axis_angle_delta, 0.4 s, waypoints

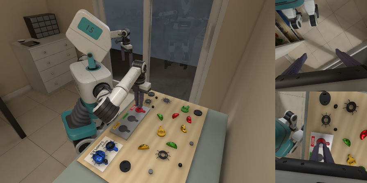R 209 -350 68, 0 0 -100, 45 -89 0, 17. L 440 201 89, 0 0 -100, 0 100 0, 128. Base. Camera -180 -940 672, 44 68 -58, 84 -54 -1

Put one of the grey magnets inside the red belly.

right position: 0.0 0.0 -0.3; rotation: -0.63 -0.36 -0.68 0.2; gripper: 0.0
left position: 0.0 0.0 0.0
base: 0.0 0.0 0.0
